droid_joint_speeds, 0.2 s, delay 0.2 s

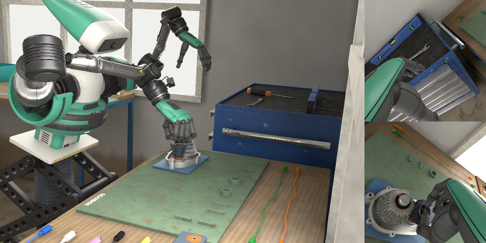R joints 144 42 -114 124 74 -74 91, 513 -92 77, 2 1 -100, 99 -13 2, 4, tips 17 33 103, 19 60 105, 7 44 69, -10 40 61, -21 40 56. L joints 56 93 16 125 102 -102 37, 376 330 267, 0 0 -100, -100 0 0, 96, tips 15 12 123, 21 -106 124, 4 -106 125, -13 -107 122, -28 -104 102. Torso joints 120. Base. Camera 963 -1169 422, -37 90 -23, 92 39 5

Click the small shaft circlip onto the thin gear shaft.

[0.07, 0.02, 0.08, -0.01, 0.11, -0.06, -0.07, 0.96, 0.000, 0.000, 0.000, 0.000, 0.000, 0.000, 0.000, 0.000, 0.000, 0.000, 0.000, 0.000, 0.000, 0.000, 0.000, 0.02, -0.03, 0.01, 0.01, 0.00, -0.04, 0.01, 0.00, 0.000, 0.000, 0.000, 0.000, 0.000, 0.000, 0.000, 0.000, 0.000, 0.000, 0.000, 0.000, 0.000, 0.000, 0.000, -0.001, 0.000, 0.000, 0.00]
